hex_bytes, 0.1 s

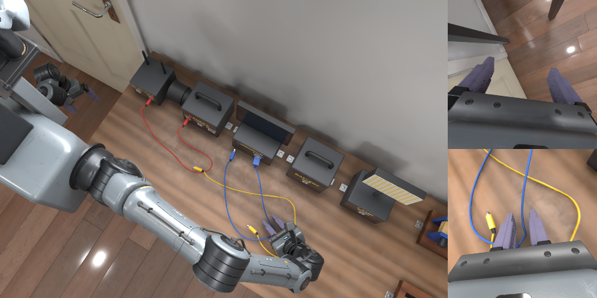R 143 1209 112, -40 68 62, 84 0 54, 26. L -562 1353 590, 30 94 -13, -89 23 -40, 94. Base. Camera 2110, -1 96 28, 100 1 0

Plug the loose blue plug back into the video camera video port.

8047F77FE800800800FFF800800800800800800000800800800
